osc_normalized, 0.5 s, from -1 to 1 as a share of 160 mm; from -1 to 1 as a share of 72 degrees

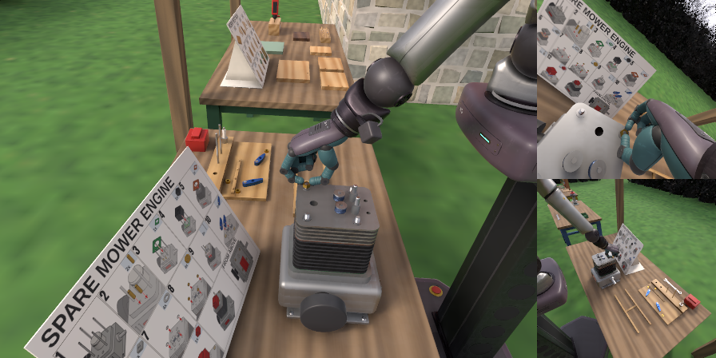R 479 137 219, -1 0 -100, 99 -10 -1, 2, tips 18 35 106, 19 58 108, 6 45 62, -10 42 56, -22 42 51. Base. Camera 527 687 628, 4 -81 -59, -100 -6 3

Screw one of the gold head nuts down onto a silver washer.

[-0.010, 0.011, -0.003, 0.003, 0.000, -0.768, 1.00, 0.000, 0.000, 0.000, 0.000, 0.000, 0.000, 0.000, 0.000, 0.000, 0.000, 0.000, 0.000, 0.000, 0.000, 0.000, 0.000, 0.000, 0.000]
